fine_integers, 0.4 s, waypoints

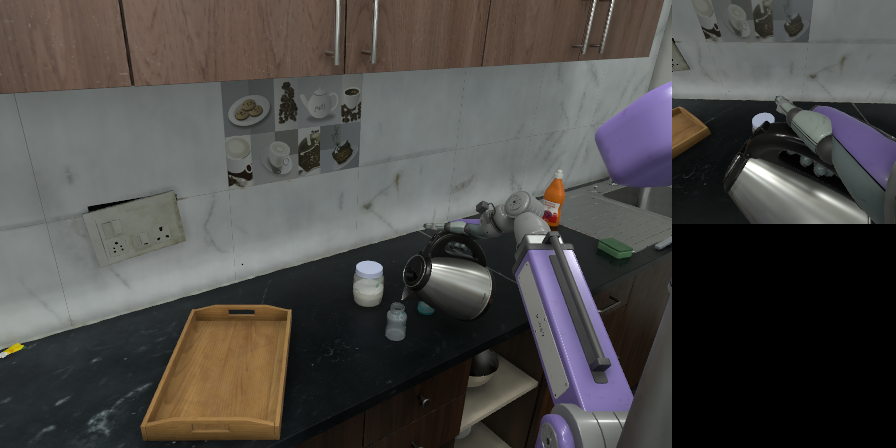R 568 -133 216, 16 58 -80, 96 -27 -1, 0, tips 65 95 80, 21 42 82, 5 35 73, -11 31 67, -28 39 70. Camera -170 669 763, 76 -50 -41, -54 -84 2
56838,-13308,21567,-21184,-16041,-7037,0,6504,9522,7998,2108,4175,8241,463,3494,7345,-1081,3105,6722,-2783,3851,6988

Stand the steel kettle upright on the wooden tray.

56796,-13404,21864,-21291,-16106,-6851,0,6478,9524,8018,2118,4089,7903,464,3554,7027,-1083,3136,6373,-2789,3914,6931
